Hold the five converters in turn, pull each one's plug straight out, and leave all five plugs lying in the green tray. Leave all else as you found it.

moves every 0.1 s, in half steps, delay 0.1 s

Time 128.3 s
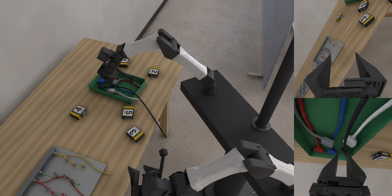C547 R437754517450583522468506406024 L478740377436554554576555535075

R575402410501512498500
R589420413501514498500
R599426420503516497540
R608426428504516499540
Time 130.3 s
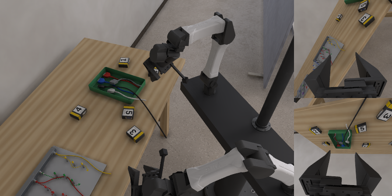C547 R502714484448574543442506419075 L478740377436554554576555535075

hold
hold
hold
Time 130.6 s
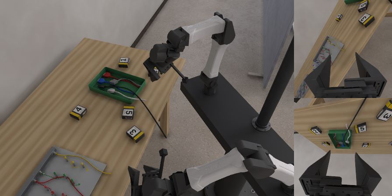C547 R502714484448574543442506419075 L478740377436554554576555535075

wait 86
L499480498
hold
hold
hold
hold
hold
hold
hold
hold
hold
hold
hold
hold
hold
hold
hold
hold
hold
hold
hold
hold
hold
hold
hold
hold
hold
hold
hold
hold
hold
hold
hold
hold
hold
hold
hold
hold
hold
hold
hold
hold
hold
hold
hold
hold
hold
hold
hold
hold
hold
hold
hold
hold
hold
hold
hold
hold
hold
done
